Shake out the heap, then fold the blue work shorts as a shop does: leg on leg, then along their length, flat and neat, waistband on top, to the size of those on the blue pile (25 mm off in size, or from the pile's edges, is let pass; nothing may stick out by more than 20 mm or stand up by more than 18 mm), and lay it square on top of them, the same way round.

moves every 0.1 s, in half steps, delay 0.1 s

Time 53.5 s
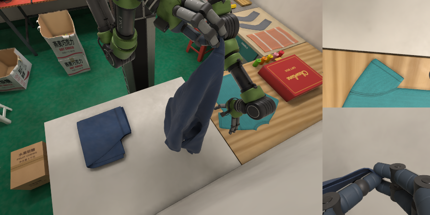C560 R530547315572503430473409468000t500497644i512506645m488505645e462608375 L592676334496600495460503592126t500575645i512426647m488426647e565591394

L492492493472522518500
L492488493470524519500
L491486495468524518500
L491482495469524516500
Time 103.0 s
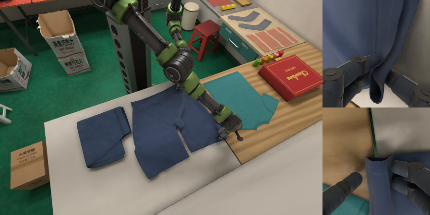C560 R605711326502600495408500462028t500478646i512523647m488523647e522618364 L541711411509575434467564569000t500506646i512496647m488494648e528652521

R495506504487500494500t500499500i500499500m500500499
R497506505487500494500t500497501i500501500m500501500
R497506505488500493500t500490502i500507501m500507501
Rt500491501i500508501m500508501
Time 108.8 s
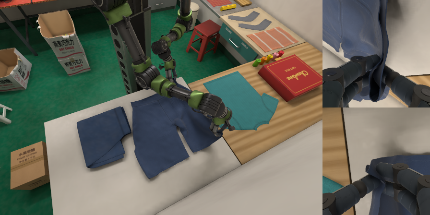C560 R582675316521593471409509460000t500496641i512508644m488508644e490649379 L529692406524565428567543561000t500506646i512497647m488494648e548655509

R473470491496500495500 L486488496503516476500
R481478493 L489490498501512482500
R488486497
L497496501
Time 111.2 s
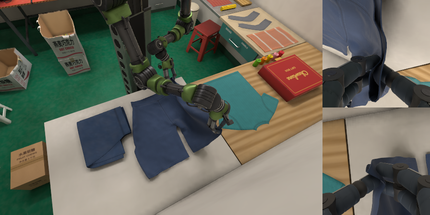C560 R575662315525591467409511460000t500496641i512508644m488508644e487650379 L527690405527563427576533556000t500506646i512497647m488494648e548656506

hold
hold
hold
B499498500
B496490500
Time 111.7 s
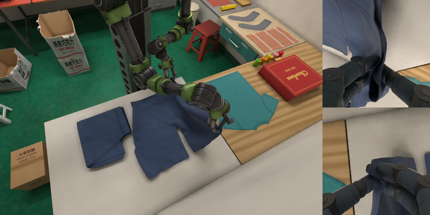C560 R575661315525591467409510460000t500496641i512508644m488508644e487650379 L527690405527563427576533556000t500506646i512497647m488494648e548656506

R497496501 B492478500
B487464500
B483453500
B479445499
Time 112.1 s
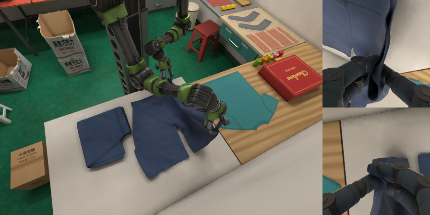C560 R566661311525591466409510460000t500496641i512508644m488508644e474650373 L518690401526563427576533556000t500506646i512497647m488494648e535656500

B478441499
B477441499
B479444500
B481450500
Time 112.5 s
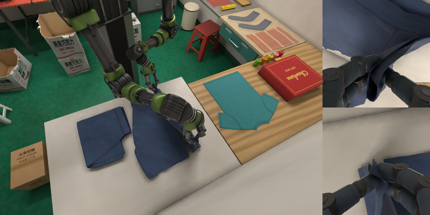C560 R541661299525591467409511460000t500496641i512508644m488508644e450650362 L493690389527563427576533556000t500506646i512497647m488494648e512656489

B485458500
L502500504 B488469500
B493483500
hold
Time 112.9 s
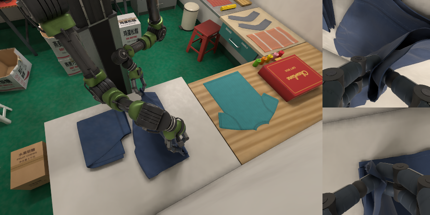C560 R525661292525591467409511460000t500496641i512508644m488508644e437650355 L477690381527563427576532556000t500506646i512497647m488494648e498656483

hold
hold
hold
hold
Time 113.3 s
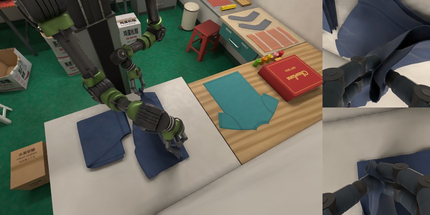C560 R526661293525591467409510460000t500496641i512508644m488508644e438650356 L478690383526563427576533556000t500506646i512497647m488494648e499656483

hold
hold
hold
hold
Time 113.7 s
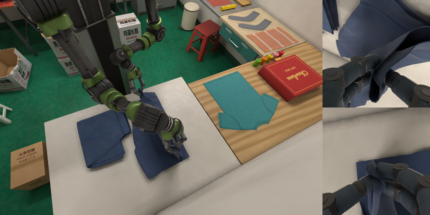C560 R525661292525591467409511460000t500496641i512508644m488508644e437650356 L477690382526563427576533556000t500506646i512497647m488494648e499656483

hold
hold
R497498501
hold
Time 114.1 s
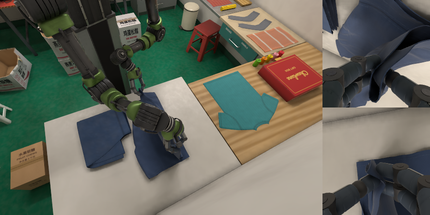C560 R525661292525591467409510460000t500496641i512508644m488508644e437650356 L477690382526563427576533556000t500506646i512497647m488494648e499656483

hold
R496502500 L497500501502502497500
R492508498501500498500 L497502501505506491500
R485514493504500498500 L494502499508510486500
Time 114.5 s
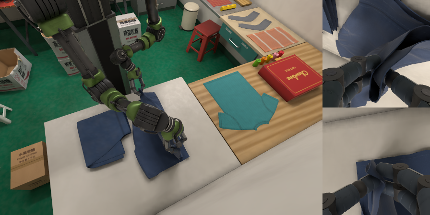C560 R525662292525591467409511460000t500496641i512508644m488508644e437650356 L477690382527563427577531555000t500506646i512497647m488494648e498656482

R480520490505500496500 L494502499511514481500
R476526490506500494500 L489504498516516477500
R474530489506500494500 L489504498518518474500
R472532488506498494500 L488506497519520472500
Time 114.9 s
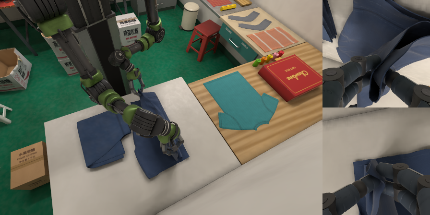C560 R521666290528591470409514460000t500496641i512508644m488508644e434651356 L476691381528566430585517550000t500506646i512497647m488494648e497657480

R472530485506498494500 L489506498519520472500
R472532485506500494500 L489506498519520472500
R472532485506500494500 L489506498519520472500
R473532486506500494500 L489506498519520472500
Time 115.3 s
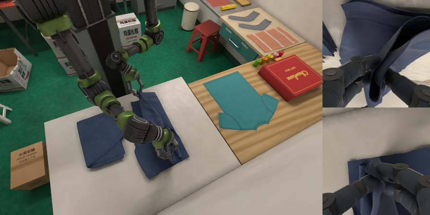C560 R517672287531591473410519461000t500496641i512508644m488508644e430652356 L474692381531569435591497541000t500506646i512497647m488494648e496658476

R472532488506500494500 L489506498518520471500
R472532488507500492500 L489506498518522471500
R472532488507500492500 L489506498519522472500
R472530485506500494500 L489506498519520472500
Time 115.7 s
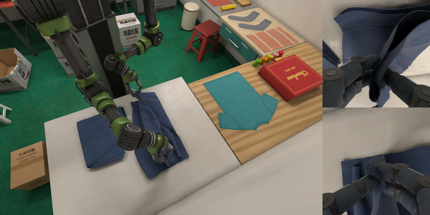C560 R513677285534591477411524461000t500496641i512508644m488508644e427653357 L473694380535571439594478528000t500506646i512497647m488494648e494658474

R472532485506498494500 L489506498518520474500
R473532486506498494500 L489508498518522474500
R475532487506498494500 L491510499519524476500
R475530487506498494500 L493514500521526477500
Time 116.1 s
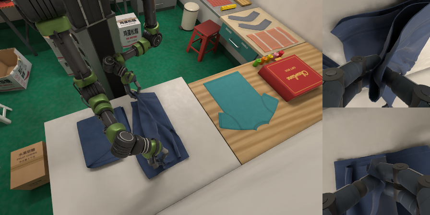C560 R508683282538591481412528461000t500496641i512508644m488508644e424654356 L471695380538572442592462513000t500506646i512497647m488494648e493658472

R475530487508498495500 L493514500521526477500
R475530487509498494500 L493514500522526479500
R475530487509500494500 L493514500522526479500
R476530485507500492500 L493514500521526480500
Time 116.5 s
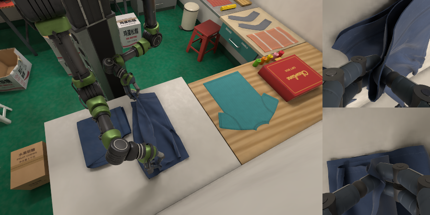C560 R504688280541590485414533462000t500496641i512508644m488508644e423654355 L470698379539575446587450494000t500506646i512497647m488494648e493658472

R476532485506500494500 L493514500520526479500
R475532487506498494500 L493514500520528479500
R475530487506498494500 L494514499521528477500
R475530487507498492500 L494514499521528477500
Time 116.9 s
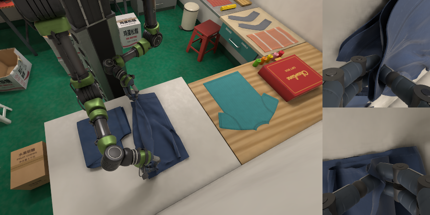C560 R500694277544589489415538463000t500496641i512508644m488508644e421653354 L469700379540576449577442474000t500506646i512497647m488494648e494658472

R475530487509498494500 L493514500521526477500
R475530487508498495500 L493514500520526479500
R478530486508498495500 L493514500520526479500
R478528489506500494500 L493514500519524481500
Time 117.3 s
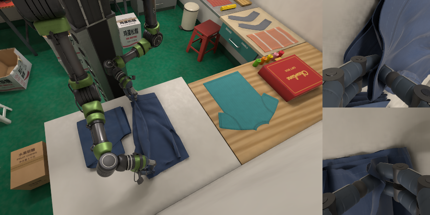C560 R497699275547588494417542464000t500496641i512508644m488508644e421652351 L468703379542577452564438456000t500506646i512497647m488494648e494658472

R480526490506500494500 L493512500518522483500
R482520491505500496500 L496510500516518486500
R486514492 L496506500512514488500
R492508498t500519488
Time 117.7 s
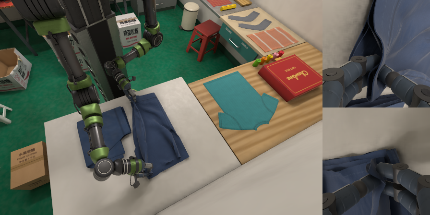C560 R494703273550587497418546465000t500496641i512508644m488508644e420651348 L467705378544578455553437443000t500506646i512497647m488494648e495658473

R497504501 L499502502502504497500
hold
hold
hold
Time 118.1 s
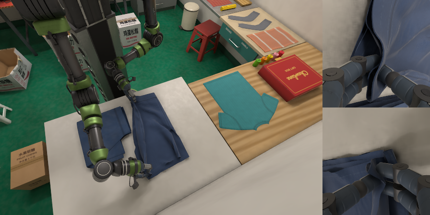C560 R493704273550587497418546465000t500496641i512508644m488508644e420651348 L467705378544578455551437442000t500506646i512497647m488494648e495658473

R499498502501500498500 L499498502
hold
R501496503 L501496503
R508490507499500502500 L504494505499498502500
R515482509496500502500 L509490508495494504500
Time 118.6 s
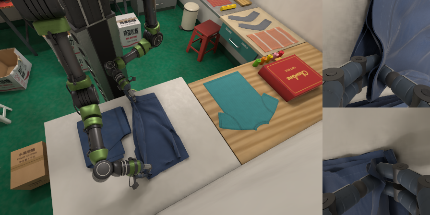C560 R493704273550586497418546465000t500496641i512508644m488508644e420651348 L467705378544578455551437442000t500506646i512497647m488494648e495658473

R526470516494500506500 L515486509490490508500
R534462521493500508500 L522480514488486509500
R541454525492500509500 L528476515486482512500
R544450527492502509500 L530472516483480513500
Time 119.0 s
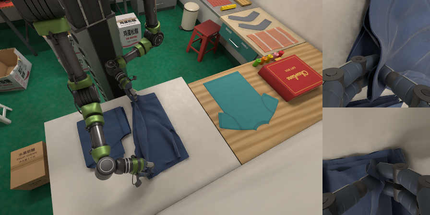C560 R498699275547588495417542464000t500496641i512508644m488508644e421652351 L470703380544577454557436448000t500506646i512497647m488494648e497658475

R546448528490502508500 L530472516483480513500
R548446529490502508500 L530472516483480513500
R548446529490500508500 L532472517483480513500
R548446529492502509500 L532472517483480513500
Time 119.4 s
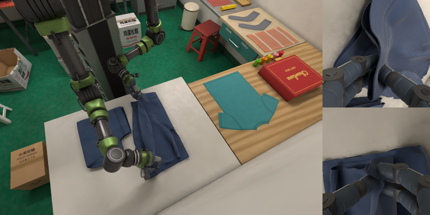C560 R505691279542590489414536463000t500496641i512508644m488508644e424653354 L475698382543576451568437462000t500506646i512497647m488494648e499657478

R547448526492502509500 L532470517483480513500
R546448528492502509500 L532470517482480515500
R547448526492500509500 L530470516480480514500
R548446529492500509500 L530470516480480514500
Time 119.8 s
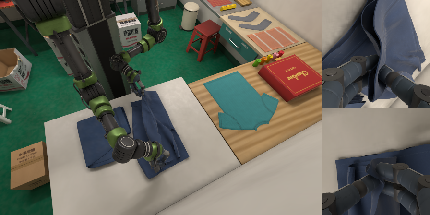C560 R513683284537591485412529462000t500496641i512508644m488508644e428652354 L481693384542574448576440476000t500506646i512497647m488494648e501656482

R551446528489500510500 L530470516479480515500
R551444528489500510500 L533468515480482518500
R551446528490500513500 L533468515480482518500
R549444527490502513500 L533468515478482517500
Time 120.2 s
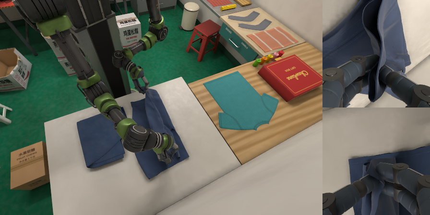C560 R521674288532593479411522460000t500496641i512508644m488508644e433650354 L486688387541572444584446492000t500506646i512497647m488494648e504654486

R549446527490502513500 L532468517478482517500
R549446527489500510500 L532468517478482517500
R551446528489500510500 L530468516478482517500
R551444528491500511500 L530468516478482517500
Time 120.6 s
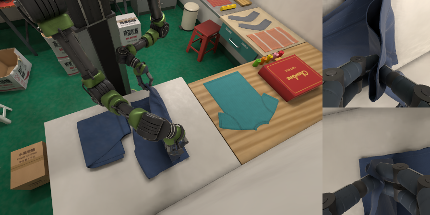C560 R530665292525593474409513460000t500496641i512508644m488508644e441647353 L492683389540569439589454507000t500506646i512497647m488494648e505652491

R551446528490500513500 L530468516478482517500
R549448527490500513500 L532470517480484518500
R547456526491500511500 L533476515481486516500
R544468524 L532486517484488514500
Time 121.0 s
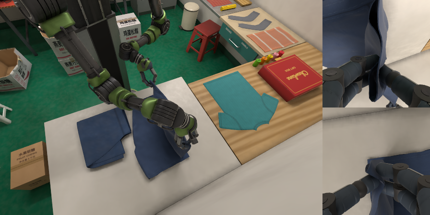C560 R538656297518593468409504460000t500496641i512508644m488508644e450643353 L497678391539565435591466521000t500506646i512497647m488494648e506650497

R542482523496500502500 L532500517490490513500
R539494521 L532510517494492510500
R537500520 L532516517494492510500
R538502518 L532516517495494509500
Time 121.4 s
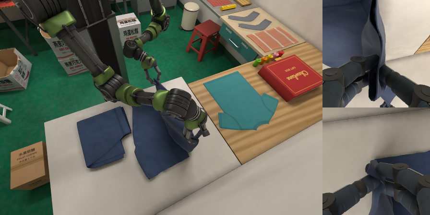C560 R546654301516593466409501460000t500496641i512508644m488508644e455640353 L503678394538564433592474528000t500506646i512497647m488494648e505647503

R538502518 L532518517494494510500
R538502518 L532518517497494510500
R535502519500500500500 L530516516497494510500
R530500516 L526514516498494508500
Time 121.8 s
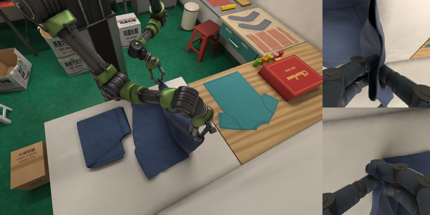C560 R552654304516593466409501460000t500496641i512508644m488508644e459638354 L509681397537564433593480532000t500506646i512497647m488494648e501644510

R523500512 L520510512496496507500
R515502509 L514508508
R509500505 L507504504499498502500
hold
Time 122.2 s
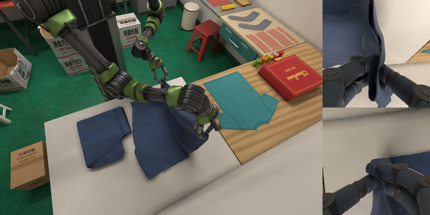C560 R557655306516593466409501460000t500496641i512508644m488508644e461636355 L512683399536564432592484535000t500506646i512497647m488494648e497643514

hold
R497498501
hold
hold
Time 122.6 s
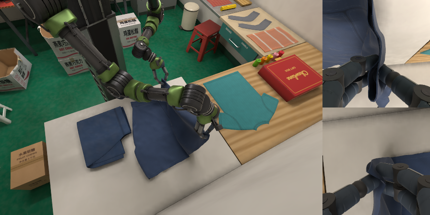C560 R557655306516593466409501460000t500496641i512508644m488508644e461636355 L513683399537564433592484535000t500506646i512497647m488494648e497643513

hold
hold
R496498500
L496498500
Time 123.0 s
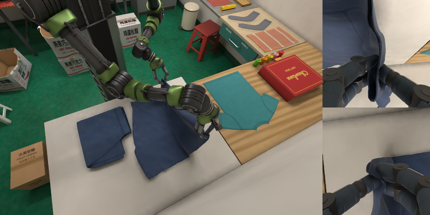C560 R557655306516593466409501460000t500496641i512508644m488508644e461636355 L513683399537564433592484535000t500506646i512497647m488494648e497643513

hold
hold
hold
hold
hold
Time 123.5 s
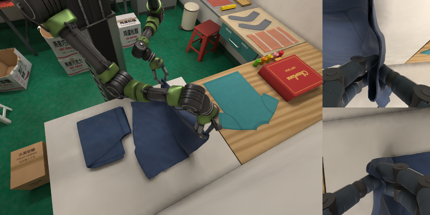C560 R557655306516593466409501460000t500496641i512508644m488508644e461636355 L512683399537564433592484535000t500506646i512497647m488494648e497643513

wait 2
R494494499 L496496500
R492490498 L492492498
R487484494501500498500 L486488496
R483480494502500497500 L483484494
R479476492 L481480493
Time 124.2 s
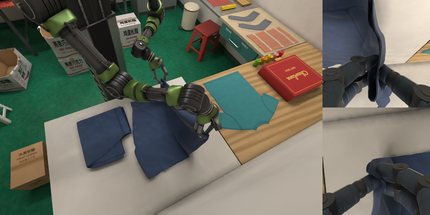C560 R555653305517593467409502460000t500496641i512508644m488508644e460637354 L511682398537564433592484535000t500506646i512497647m488494648e499644512

R477474491502500497500 L479478492
R477472491501500494500 L476476493
R475474492 L475478492
R473480491503500495500 L476480490501502498500
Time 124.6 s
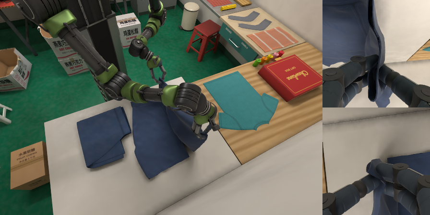C560 R552649304520593468409505460000t500496641i512508644m488508644e458638353 L508678397537564433592484535000t500506646i512497647m488494648e502645508

R471490487504500493500 L476486490502502497500
R469500486505500491500 L474492489501504494500
R467510485505500489500 L472496488502504492500
R465514484505500489500 L471500490505506489500
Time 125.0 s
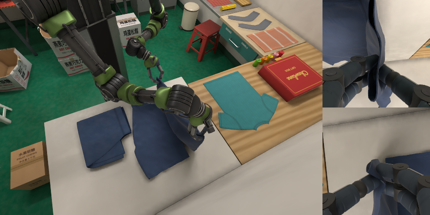C560 R548648301524592470409510460000t500496641i512508644m488508644e454640352 L504677395537564433592481533000t500506646i512497647m488494648e504647504

R464522483505500489500 L471502490507508488500
R460528481507500488500 L471510490510510487500
R458538481509500489500 L471518490513510487500
R456542480509500489500 L470524488514512485500
